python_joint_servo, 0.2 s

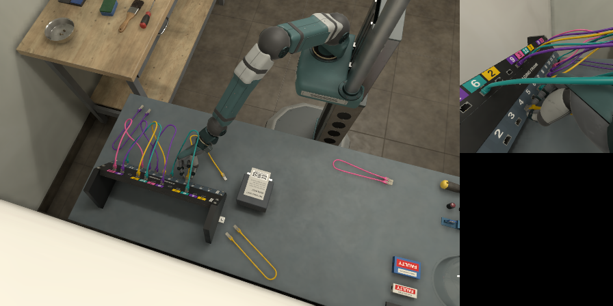R joints -55 57 84 -15 66, 457 630 912, -16 73 -67, 99 13 -10, 4, tips 15 34 123, 16 62 125, 7 45 63. Torso joints 672. Base. Camera 125 932 2090, 16 -35 -93, -95 -30 -5
arm.servo_j([-0.958, 1.001, 1.473, -0.269, 1.158])
arm.gripper.move(0.004)
arm.move_thumb(0.015, 0.034, 0.123)
arm.move_index(0.016, 0.062, 0.125)
arm.move_middle(0.007, 0.045, 0.063)
torso.move(0.672)
base.move(0.000, 0.000, 0.000)

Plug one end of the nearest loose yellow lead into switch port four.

arm.servo_j([-0.956, 1.001, 1.506, -0.339, 1.183])
arm.gripper.move(0.005)
arm.move_middle(0.006, 0.045, 0.064)
base.move(0.000, 0.000, -0.001)
